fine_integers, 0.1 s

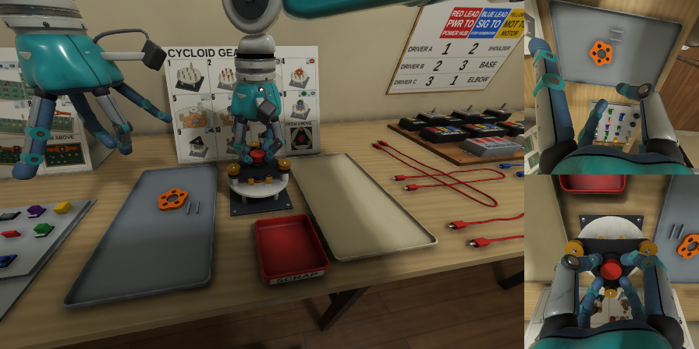R 456 -57 106, 1 0 -100, 71 70 0, 38, tips 0 -26 124, 26 0 123, 0 26 123, -26 0 123. L 427 156 161, 0 0 -100, -61 -79 0, 22, tips 0 18 123, 92 0 112, 0 -18 123, -91 0 113. Base. Head -10 38. Camera 162 -15 284, 77 -14 -62, -18 -98 0
45606,-5722,10559,12102,28944,50,3812,0,-2596,12351,2568,0,12296,0,2556,12329,-2568,0,12296,42653,15599,16054,-29697,10192,89,2190,0,1778,12346,9200,0,11221,0,-1753,12275,-9130,0,11278,0,0,0,-1762,6639

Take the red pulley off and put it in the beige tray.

45620,-5727,10584,12107,28939,57,3598,0,-2301,12350,2335,0,12302,0,2323,12334,-2335,0,12301,42663,15597,16048,-29696,10192,89,2198,0,1774,12350,9592,0,10830,0,-1682,12267,-9508,0,10919,-1,0,1,-1760,6635
